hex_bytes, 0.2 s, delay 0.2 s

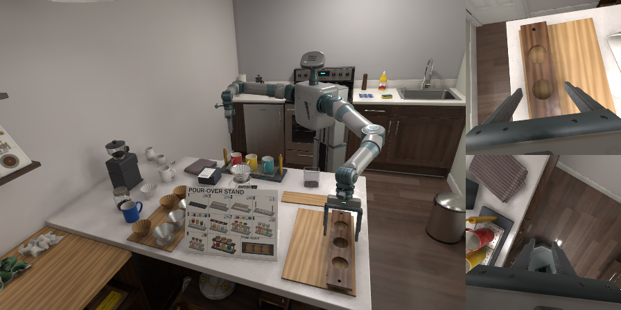R -86 723 1867, 0 100 0, 9 0 100, 44. L 378 851 857, -12 94 -31, -93 0 36, 112. Base. Camera 923, -4 45 89, 100 10 0

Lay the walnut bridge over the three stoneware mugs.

800800800800800800A788187EB80480A8097F51F6800800800
